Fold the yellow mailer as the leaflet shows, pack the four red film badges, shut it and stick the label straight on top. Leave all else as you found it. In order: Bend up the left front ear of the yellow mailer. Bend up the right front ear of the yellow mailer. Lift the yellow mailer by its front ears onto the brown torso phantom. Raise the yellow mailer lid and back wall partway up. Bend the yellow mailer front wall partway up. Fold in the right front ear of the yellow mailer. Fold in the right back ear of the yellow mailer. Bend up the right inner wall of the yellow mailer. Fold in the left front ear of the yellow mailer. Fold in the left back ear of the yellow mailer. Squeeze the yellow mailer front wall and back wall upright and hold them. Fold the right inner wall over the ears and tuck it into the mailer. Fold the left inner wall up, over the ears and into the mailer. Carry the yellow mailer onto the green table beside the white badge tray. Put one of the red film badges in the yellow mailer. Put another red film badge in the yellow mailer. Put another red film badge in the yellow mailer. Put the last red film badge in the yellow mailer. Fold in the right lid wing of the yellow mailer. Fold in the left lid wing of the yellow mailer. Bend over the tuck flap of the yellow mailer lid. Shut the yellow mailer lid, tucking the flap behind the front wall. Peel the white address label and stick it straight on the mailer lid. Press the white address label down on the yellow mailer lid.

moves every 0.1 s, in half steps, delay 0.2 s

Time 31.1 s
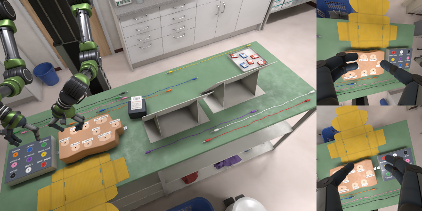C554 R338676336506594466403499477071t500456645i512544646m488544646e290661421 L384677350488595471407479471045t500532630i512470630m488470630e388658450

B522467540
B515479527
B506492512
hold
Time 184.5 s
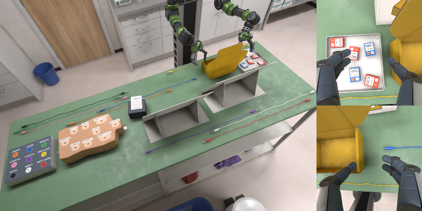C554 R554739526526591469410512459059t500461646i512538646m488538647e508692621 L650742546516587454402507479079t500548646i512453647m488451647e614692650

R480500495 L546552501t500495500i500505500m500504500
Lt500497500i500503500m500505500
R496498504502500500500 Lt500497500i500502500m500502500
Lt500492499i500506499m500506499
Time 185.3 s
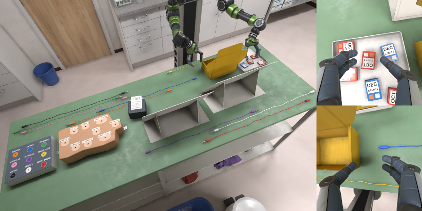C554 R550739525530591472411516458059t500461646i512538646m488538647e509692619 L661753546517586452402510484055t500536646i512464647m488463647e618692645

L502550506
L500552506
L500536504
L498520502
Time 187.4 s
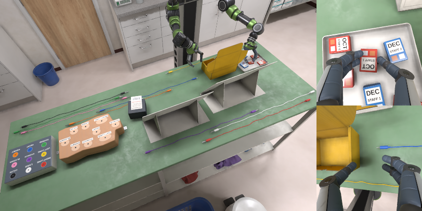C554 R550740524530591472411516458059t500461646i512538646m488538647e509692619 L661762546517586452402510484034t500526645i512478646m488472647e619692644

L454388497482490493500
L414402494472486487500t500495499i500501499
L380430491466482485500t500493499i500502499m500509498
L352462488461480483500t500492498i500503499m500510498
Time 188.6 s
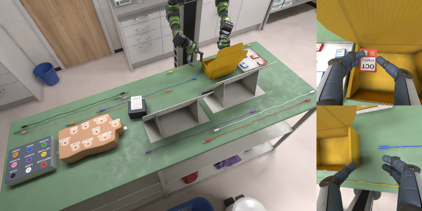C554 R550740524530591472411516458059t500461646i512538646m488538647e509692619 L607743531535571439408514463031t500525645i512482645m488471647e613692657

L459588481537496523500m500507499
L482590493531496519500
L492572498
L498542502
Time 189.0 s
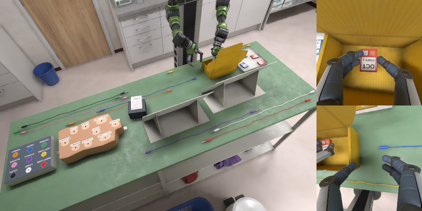C554 R549740524530591472411516458059t500461646i512538646m488538647e509692619 L597756527528584454408511463034t500527646i512478646m488472647e611692643

Lt500497499i500499500m500506499
L500504502
hold
hold
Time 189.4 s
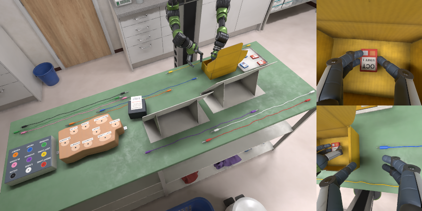C554 R550740524530591472411516458059t500461646i512538646m488538647e509692619 L597762527527586456408510463035t500527646i512478646m488472647e611692641

hold
Lt500498500m500503500
Lt500499500m500500501
Lt500502500i500498500m500499500
Lt500503500i500497500m500498499
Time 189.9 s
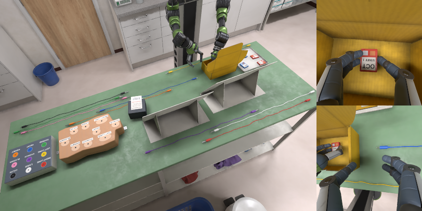C554 R550740524530591472411516458059t500461646i512538646m488538647e509692619 L597762527526586456408510463036t500527646i512477646m488472648e611692641

Lt500504500i500495500m500496499
Lt500508500i500490500m500492499
Lt500510500i500487500m500491500
hold
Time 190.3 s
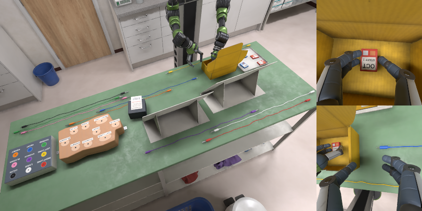C554 R550740524530591472411516458059t500461646i512538646m488538647e509692619 L597762527527586456408510463045t500532646i512472646m488467647e611692641

Lm500497500
hold
L500492502
L500482502
L502460504494502496500
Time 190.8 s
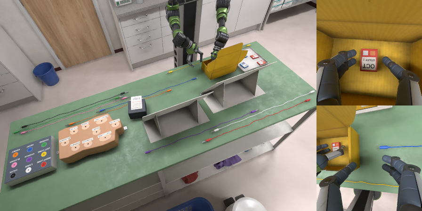C554 R550740524530591472411516458059t500461646i512538646m488538647e509692619 L597762527526586456408510463060t500539646i512462646m488462647e611692641

L504434506484502490500
L514416512474504485500
L527414519467504481500
L555428530467504481500
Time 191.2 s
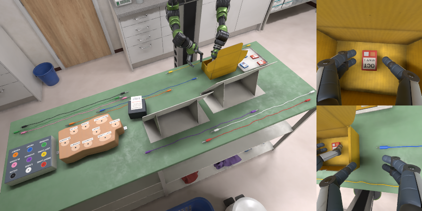C554 R550740524530591472411516458059t500461646i512538646m488538647e509692619 L597755527528583452407511464060t500540646i512462646m488462647e612692646

L587448546474504485500
L622466561478502487500
L644480572482502489500
L654488574
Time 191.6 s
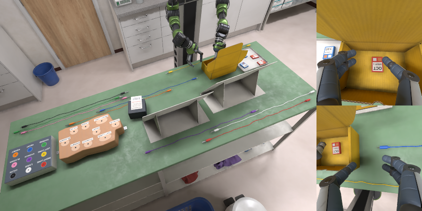C554 R550740525530591472411516458059t500461646i512538646m488538647e509692619 L607743532534571438408514464061t500540646i512462646m488462647e613692660

L654492572500502500500
L652494566512502506500
L652496562520500509500
L650500560524500511500
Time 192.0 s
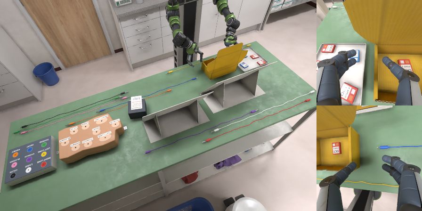C554 R550740525530591472411516458059t500461646i512538646m488538647e509692619 L632741543535567434408514465061t500540646i512462646m488462647e608691669

L648504558526500513500
L642528556528500515500
L636566554532500515500
L609578545528500513500
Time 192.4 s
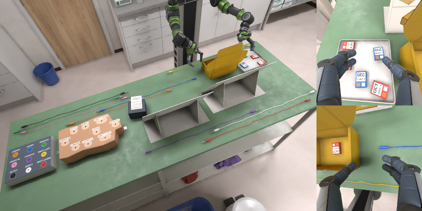C554 R550740524530591472411516458059t500461646i512538646m488538647e509692619 L657741553530577443406512467061t500540646i512462646m488462647e607692659

L567556530
L528526515
hold
hold
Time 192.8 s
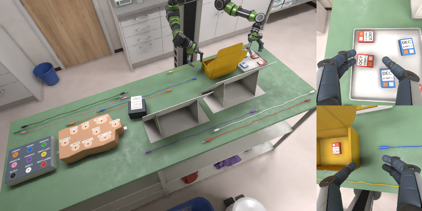C554 R550740524530591472411516458059t500461646i512538646m488538647e509692619 L673752560524585454405509469061t500540646i512462646m488462647e614692650

hold
L502524502
L504548504
L504556504
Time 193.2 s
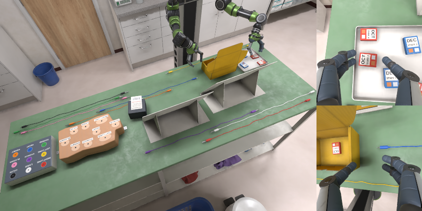C554 R550740525530591472411516458059t500461646i512538646m488538647e509692619 L673753560524586455406510469061t500540646i512462646m488462647e615692650

L502546504
L500528504
L498514504
Lm500498500
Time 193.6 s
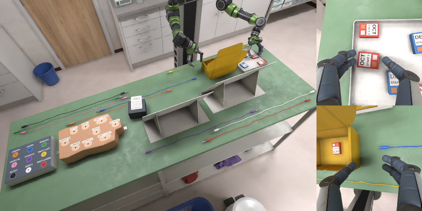C554 R550740524530591472411516458059t500461646i512538646m488538647e509692619 L674761560524586455406510469060t500540646i512462646m488463647e616692649

hold
Lm500497500
hold
Lt500495500i500505500m500504500
Lm500505500
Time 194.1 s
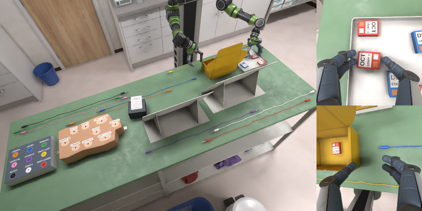C554 R550740524530591472411516458059t500461646i512538646m488538647e509692619 L674762561524586455406510469060t500539646i512462646m488463646e616692649

hold
Lt500495500i500504500m500504500
Lt500495499
Lt500490498i500506499m500507499
Lt500487497i500508499m500510498
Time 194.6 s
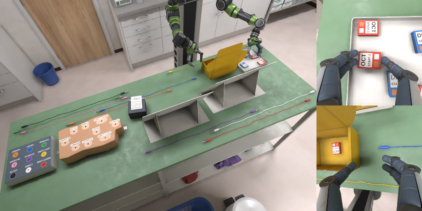C554 R550740524530591472411516458059t500461646i512538646m488538647e509692619 L674762561524586454406510469052t500536646i512468646m488466647e616692649

Lm500511498
Lt500487498i500506499m500515498
Lt500490499m500514498
Lt500491499i500501500m500512498
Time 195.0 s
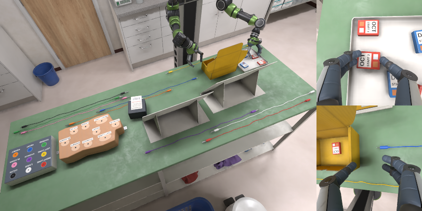C554 R550740524530591472411516458059t500461646i512538646m488538647e509692619 L674762561524586455406510469045t500532645i512475645m488465647e616692649

Lt500493499i500498500m500511498
Lt500495500i500497501m500510499
Lt500497500i500496501m500509499
L500496502m500508499
L500474502
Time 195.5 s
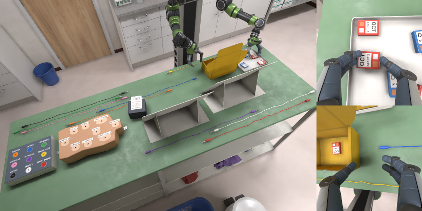C554 R550740525530591472411516458059t500461646i512538646m488538647e509692619 L674762561524586455406510469046t500533645i512474646m488465647e616692649

L496446500
L480416495494500496500t500495499m500510498
L456400485488500492500
L417406470480500489500t500494499i500501500m500511499
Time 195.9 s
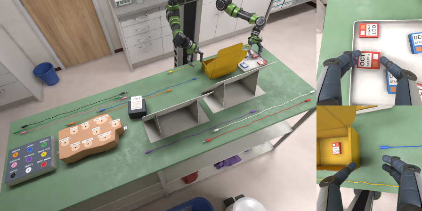C554 R550740524530591472411516458059t500461646i512538646m488538647e509692619 L674755560525585454406510468047t500533646i512473646m488465647e614692650

L383424457474500487500
L360454448472500487500t500493499
L352476444474500487500m500509499
L350492442474500487500t500494499
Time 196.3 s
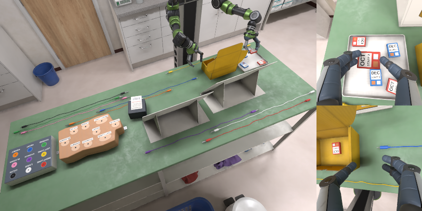C554 R550740525530591472411516458059t500461646i512538646m488538647e509692619 L657742554531577444407513467047t500534646i512474646m488466647e606692661

L348498442476500489500t500495499i500499500m500508498
L348502440482500493500
L348504438t500496499
L346506432500500502500m500509498
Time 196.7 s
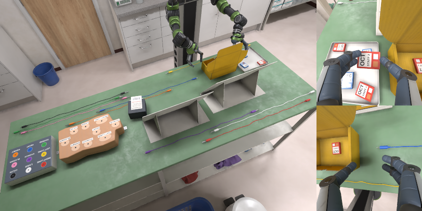C554 R550740524530591472411516458059t500461646i512538646m488538647e509692619 L633741544536568436408515464047t500533645i512473646m488465647e608691669

L348510430508498508500t500494499i500501500m500511499
L362516434512498510500t500492499i500502500
L384526445516498512500t500490498m500512498
L417554460531496519500t500491499
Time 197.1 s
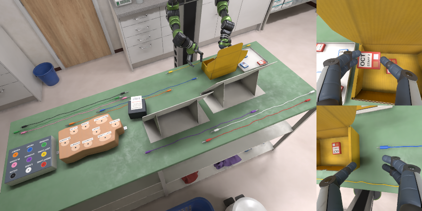C554 R550740524530591472411516458059t500461646i512538646m488538647e509692619 L609743532536570438408514463047t500534645i512474646m488466647e613692659

L447578476543494525500t500493499m500510498
L474580487537496523500t500495499i500499500m500509498
L490566496t500496499i500498500m500508498
L498540500t500497500i500497500m500508499
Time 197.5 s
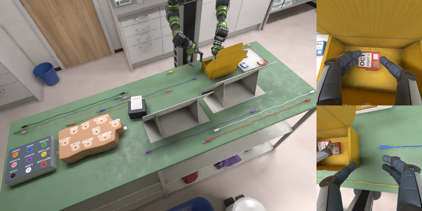C554 R550740524530591472411516458059t500461646i512538646m488538647e509692619 L597754527529584453408511463046t500533645i512475646m488465647e611692644

Lt500496500i500498500
Lt500493499i500501500m500511498
Lt500491498i500503499m500512498
L500498502
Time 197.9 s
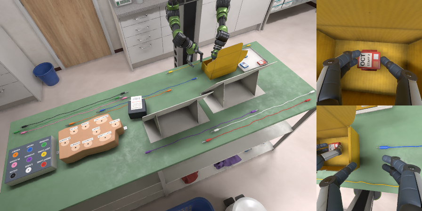C554 R550740524530591472411516458059t500461646i512538646m488538647e509692619 L597759527526586456407510464048t500534646i512472646m488466647e611692641

Li500501500m500510499
Lt500496499m500505499
Lt500501501i500499501m500501500
Lt500502500i500497500m500499499
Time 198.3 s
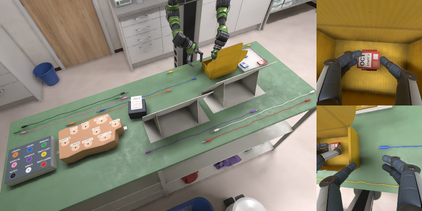C554 R550740524530591472411516458059t500461646i512538646m488538647e509692619 L597759527526586456407510464046t500533645i512474645m488465647e611692641

Lt500503500i500496500m500498500
Lt500504500i500495500m500497500
Lt500505500i500491500m500496500
Li500491501m500498500
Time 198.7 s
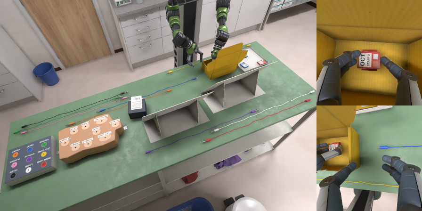C554 R550740524530591472411516458059t500461646i512538646m488538647e509692619 L597759527526586456407510464052t500536645i512471646m488463647e611692641

Lt500502500
hold
hold
L500492502i500499500
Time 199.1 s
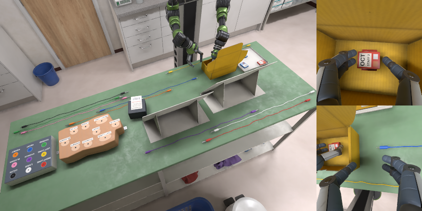C554 R550740524530591472411516458059t500461646i512538646m488538647e509692619 L597759527526586456407510464061t500540645i512462647m488461647e611692641

L500482502
L502460504492500496500m500501500
L506432508480502489500
L521420517469504481500
L543426527465506479500
